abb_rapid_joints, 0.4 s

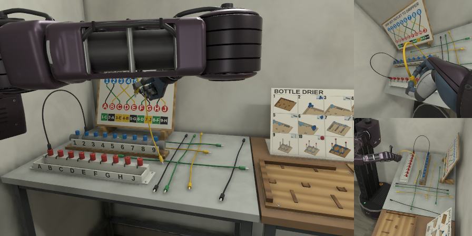R joints 96 69 -98 116 130 -43 47, 413 -99 315, -45 81 -39, 86 27 -42, 3, tips 15 28 90, 15 48 91, 5 38 53, -9 36 47, -18 35 43. Torso joints 711. Base. Camera -113 -548 420, 83 48 -27, 50 -87 -1
MoveAbsJ [95.5,69.4,-97.9,116.3,130.3,-42.8,46.5], vmax, fine, tool0;
g_MoveTo 2.9;
Set_thumb [15.2,27.6,90.5];
Set_index [15.3,48.2,91.4];
Set_middle [5.5,38.0,52.7];
Set_ring [-8.8,36.0,46.9];
Set_little [-18.1,34.8,42.9];
Set_torso [711.3];
Set_base [0.0,0.0,0.0];

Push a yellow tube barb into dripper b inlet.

MoveAbsJ [76.3,56.9,-91.6,116.7,139.6,-25.8,23.7], vmax, fine, tool0;
g_MoveTo 0.0;
Set_thumb [16.3,38.4,85.1];
Set_index [17.8,37.1,84.7];
Set_middle [5.5,37.7,52.9];
Set_ring [-8.5,35.8,46.8];
Set_little [-17.5,34.0,43.8];
Set_base [-0.1,0.0,0.0];
